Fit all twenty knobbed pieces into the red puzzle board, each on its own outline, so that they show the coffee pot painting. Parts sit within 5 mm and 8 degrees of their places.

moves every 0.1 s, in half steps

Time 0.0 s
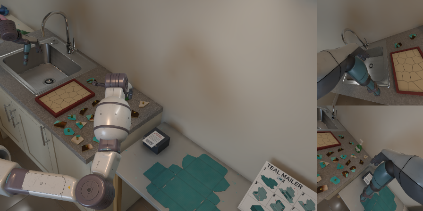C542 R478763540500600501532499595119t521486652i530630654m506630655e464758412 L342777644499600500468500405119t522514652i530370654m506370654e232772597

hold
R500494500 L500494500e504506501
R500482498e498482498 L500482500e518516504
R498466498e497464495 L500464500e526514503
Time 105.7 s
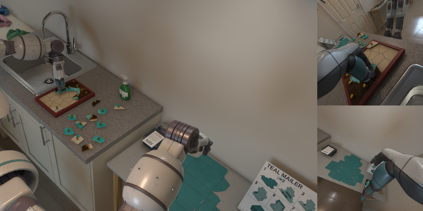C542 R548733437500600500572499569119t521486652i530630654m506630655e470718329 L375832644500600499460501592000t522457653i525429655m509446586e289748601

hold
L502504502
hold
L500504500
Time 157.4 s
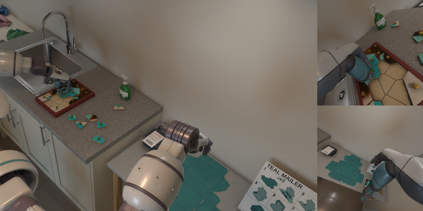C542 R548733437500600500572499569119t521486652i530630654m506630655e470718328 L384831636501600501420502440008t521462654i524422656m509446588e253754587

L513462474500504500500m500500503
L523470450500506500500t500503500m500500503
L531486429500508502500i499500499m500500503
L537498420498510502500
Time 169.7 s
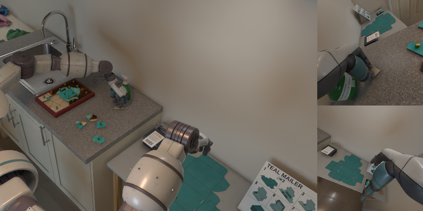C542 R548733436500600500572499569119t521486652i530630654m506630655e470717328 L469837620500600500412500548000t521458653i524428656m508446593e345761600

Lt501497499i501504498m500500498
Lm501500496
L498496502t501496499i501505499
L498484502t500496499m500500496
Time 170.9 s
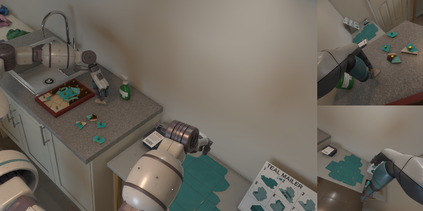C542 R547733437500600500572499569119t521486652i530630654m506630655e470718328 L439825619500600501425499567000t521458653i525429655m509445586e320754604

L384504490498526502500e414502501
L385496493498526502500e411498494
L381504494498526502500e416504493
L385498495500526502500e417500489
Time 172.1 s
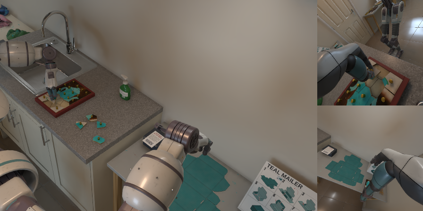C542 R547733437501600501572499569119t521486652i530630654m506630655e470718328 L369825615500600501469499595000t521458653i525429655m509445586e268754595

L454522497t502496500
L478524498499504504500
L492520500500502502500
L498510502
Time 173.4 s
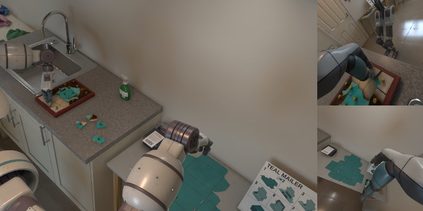C542 R548733437500600500572499569119t521486652i530630654m506630655e470718329 L365830615499600500477500597000t522458654i525429655m509445586e266755594

L500502498500508500500
L500504498
L500506500
L500508500
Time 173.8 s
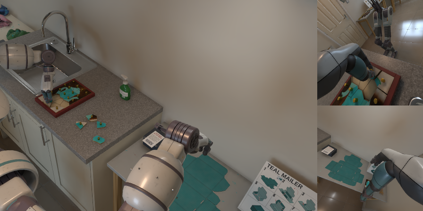C542 R548733437500600500572499569119t521486652i530630654m506630655e470718329 L365831614499600500479500598000t522458654i525429655m509445586e267756594

L498510500
L496508499t500496499
L496506499
L498504500
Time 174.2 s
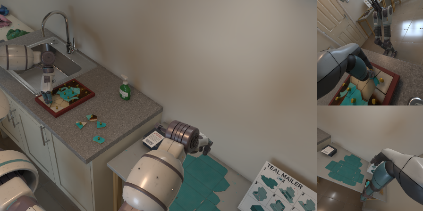C542 R548733437500600500572499569119t521486652i530630654m506630655e470718329 L364833614499600500479500598000t522458654i525429655m509445586e266756594

L498504500
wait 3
Lt500498499i500502499
L500502500t500501500i500501500
Li500499500
hold
Lt500501500i500498500
Li500498500
L500494500t500505500i499494500
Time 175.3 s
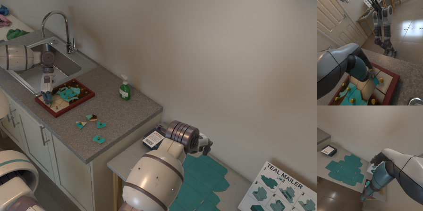C542 R548733437500600500572499569119t521486652i530630654m506630655e470718329 L364833614499600500479500598003t521460654i525428655m509445586e266756594

L502486498t500508500i498488500m500500503
L511470494500502500500i498489499m500501505
L526462483500506500500t500503500i499494500m500500503
L552470466500510500500i500499500m500500503e538488516
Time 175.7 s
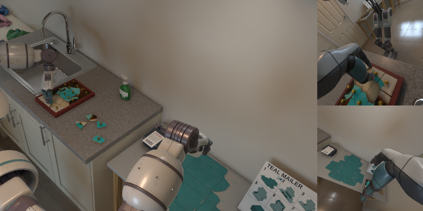C542 R547733437501600500572499569119t521486652i530630654m506630655e470718329 L367827612500600500482500598015t521467654i523417655m509446590e267755595

L576488450500514500500m500500503e555490522
L587498444500516500500e568496524
L589502443500516500500e574502526
L587500444500516500500e577502522
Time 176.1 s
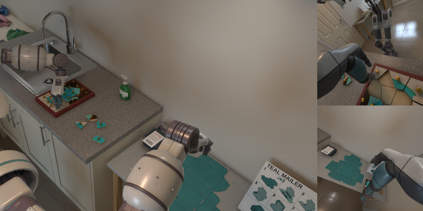C542 R548734437500600500572500569119t521486652i530630654m506630655e470717328 L385826600499600500493500600014t521467654i523417655m509446593e281754600

L585500444500516500500e581502521
L587496442500516498500e584498517
L586506440500516500500e587504516
L589498445500516498500e594502511
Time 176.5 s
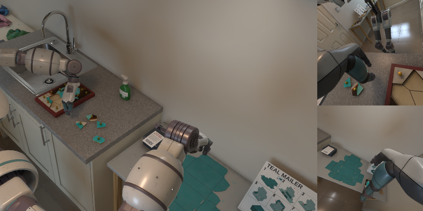C542 R547733437501600500572499569119t521486652i530630654m506630655e470718329 L403826588499600501505499600014t521466654i523417655m509446593e299754603

L585506446498516500500e594504507
L571516453498514498500e579508504
L553530462500510498500e559514502
L531532480500506498500e537514499
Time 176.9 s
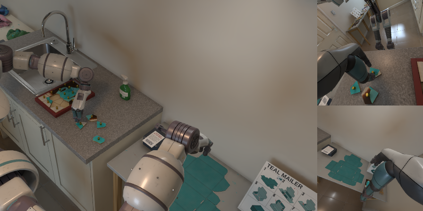C542 R548734437500600500572500569119t521486652i530630654m506630655e470718329 L417830579499600501514499599014t521466654i523417655m509446593e316756604

L514526491
L503518496
L498512498500500500500
L500502500
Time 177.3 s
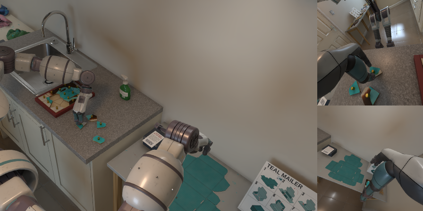C542 R547733437500600500572499569119t521486652i530630654m506630655e470717328 L418833578499600501515499599014t521466654i523417655m509446593e319758604

hold
hold
hold
hold
L500506500t500495499i500504500
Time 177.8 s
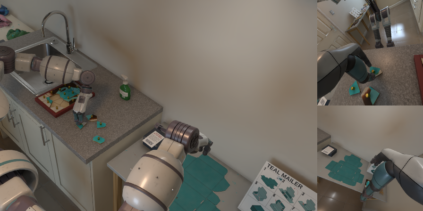C542 R548733437500600500572499569119t521486652i530630654m506630655e470717328 L418833578499600501515499599014t521466654i523417655m509446593e319758604

L500514500t500493499i500505500
L500518500i500506500
L500518502t500496500i501506500
L500514502t500497500i501506500
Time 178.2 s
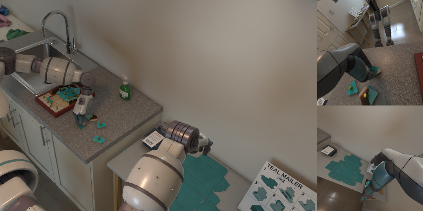C542 R548733437500600500572499569119t521486652i530630654m506630655e470717328 L418837578499600501515500599004t522459653i524425655m509446593e319759604

L500510500t500497500i501506500
Lt500496500i501506500
Lt500499500i501506500
Li500503499
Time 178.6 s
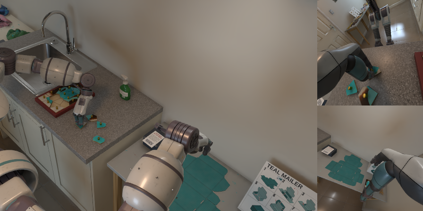C542 R548733437500600500572499569119t521486652i530630654m506630655e470717328 L418838578499600501515500599000t522458654i524429656m509446593e319760604

Lt500497499i500504498m500500497
Li500503498m500501496
Lt500494499i501505499
L500494502t500495499m500500496
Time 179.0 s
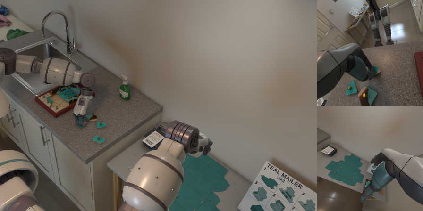C542 R548733437500600500572499569119t521486652i530630654m506630655e470717328 L418838578499600501515500599000t521457653i524429655m509447589e319760604

L500484502
L497464504500494500500
L493446505500482500500e471472502
L483444511500462500500e443470500
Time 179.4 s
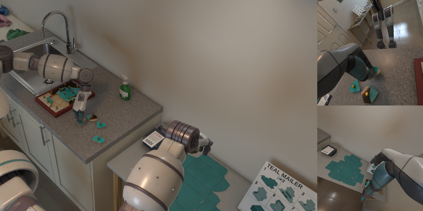C542 R548733437500600500572499569119t521486652i530630654m506630655e470717328 L417829579499600501506499600000t521457653i524429656m509446586e316757604

L474454517500442500500e417478497
L468474524500432500500e399488494
L468492526498430498500e398494489
L468500524498430498500
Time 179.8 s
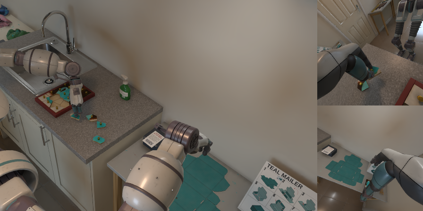C542 R547733437500600501572499569119t521486652i530630654m506630655e470718328 L411825584499600501459499591000t521457653i524429656m509446586e298754603

L471498523500430498500
L469500522500430500500
L469500522498430500500e410492473
L469500522498430498500e414490472
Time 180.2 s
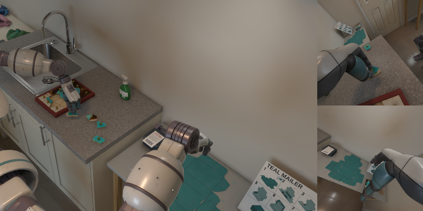C542 R548733437500600501572499569119t521486652i530630654m506630655e470717328 L405825588498600500420499560000t521457653i524429656m509446586e279753599

L469500522500430498500e416490470
L467504522500430500500
L471496523500430498500
L469500520500432498500
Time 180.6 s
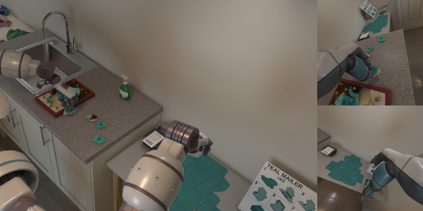C542 R548733437500600501572499569119t521486652i530630654m506630655e470718329 L398825593499600499401499513000t521457653i524429656m509446586e263752593

L469502522502432500500
L469500522502430500500
L469502522502430500500
L471502523500430500500e478498487
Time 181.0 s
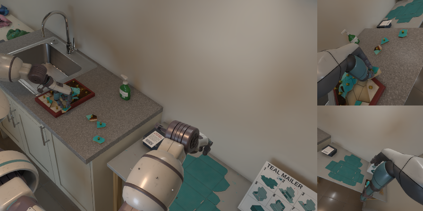C542 R548733437500600500572499569119t521486652i530630654m506630655e470718329 L392825598500600499407499463000t521457653i524429656m509446586e254753588

L471502523500430500500
L471500523502430500500
L469504522502430502500
L469502522502430502500t502496499m500500499
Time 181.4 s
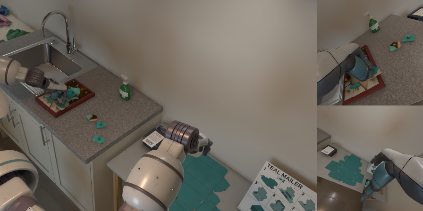C542 R548733437500600500572499569119t521486652i530630654m506630655e470718328 L386825603501600498437500423000t521457653i524429656m509446586e253753587

L471502523502432502500
L471504523502430502500e537494520
L471502523501430504500
L469502522501430504500
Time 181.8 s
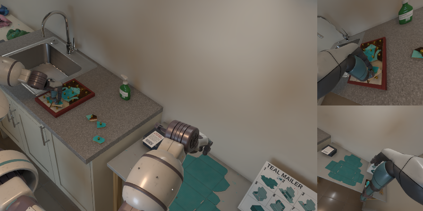C542 R548733437501600500572499569119t521486652i530630654m506630655e470717328 L380824608502600499482500402000t522458653i524429656m509446585e258752590

L469508520501432504500
L474514519499440504500
L480516516499452504500
L486520509499468504500
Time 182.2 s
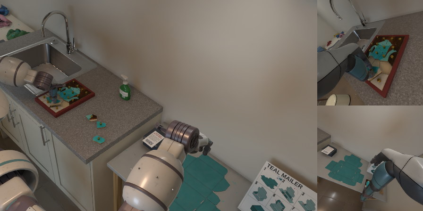C542 R548733437500600500572499569119t521486652i530630654m506630655e470717328 L375827612502600500521499402000t523458653i524429656m509446585e265753594

L491522504501482504500e520496510
L496518501e513494507
L500508500500498502500e505500503
L500504500
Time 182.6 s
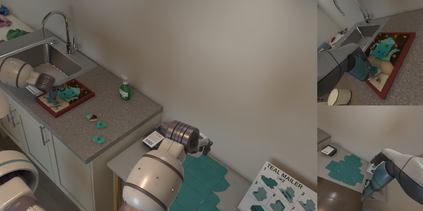C542 R548733437500600500572499569119t521486652i530630654m506630655e470718329 L374830612501600500526500404000t523458653i524429656m509446585e268753595

hold
hold
hold
Lt499496499
hold
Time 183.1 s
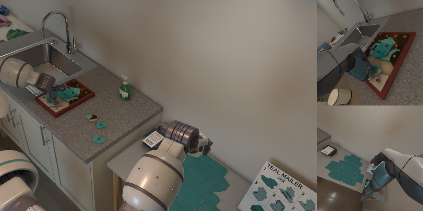C542 R548733437500600500572499569119t521486652i530630654m506630655e470718328 L374830612501600500526500404000t522458653i524429656m509446585e268753595

hold
L500500500502502500500
L500500500504508501500
L500500498504512501500
